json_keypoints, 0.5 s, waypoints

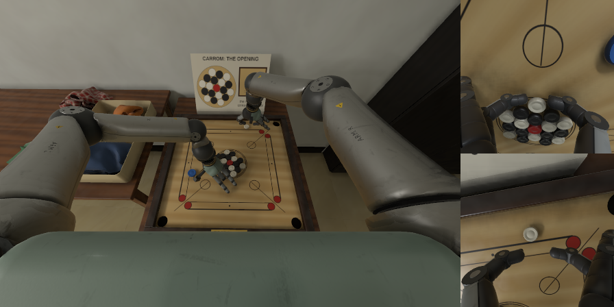R 728 -106 45, 21 -2 -98, -10 -100 0, 37, tips 0 -28 129, 23 101 130, 0 26 130, -23 103 129. L 442 65 5, 5 -14 -99, 72 69 -6, 28, tips 0 24 129, 23 -101 130, 0 -22 131, -23 -101 130. Base. Head 0 57. Camera 126 1 682, 54 0 -84, 0 -100 0
{"right": {"points": [703.3, -104.2, 162.5, 731.2, -77.7, 45.3, 725.6, -134.5, 45.0], "thumb": [0.0, -28.3, 128.7], "index": [23.0, 101.5, 130.3], "middle": [0.0, 26.5, 130.4], "ring": [-23.0, 102.9, 128.9]}, "left": {"points": [435.8, 81.0, 123.5, 459.3, 81.4, 3.4, 424.8, 48.0, 6.2], "thumb": [0.0, 24.1, 129.0], "index": [23.0, -101.3, 130.4], "middle": [0.0, -21.7, 131.2], "ring": [-23.0, -101.3, 130.4]}, "base": [0.0, 0.0, 0.000], "head": [0.000, 0.995]}

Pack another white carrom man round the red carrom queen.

{"right": {"points": [718.0, -91.5, 141.8, 753.1, -65.9, 26.4, 747.6, -123.0, 26.3], "thumb": [0.0, -28.2, 128.7], "index": [23.0, 102.0, 128.8], "middle": [0.0, 26.9, 130.3], "ring": [-23.0, 103.0, 129.2]}, "left": {"points": [430.6, 83.6, 119.8, 451.5, 81.7, 0.3, 425.8, 56.8, 1.5], "thumb": [0.0, 17.9, 129.2], "index": [23.0, -102.9, 129.0], "middle": [0.0, -15.7, 131.2], "ring": [-23.0, -103.0, 129.1]}, "base": [0.0, 0.1, 0.000]}
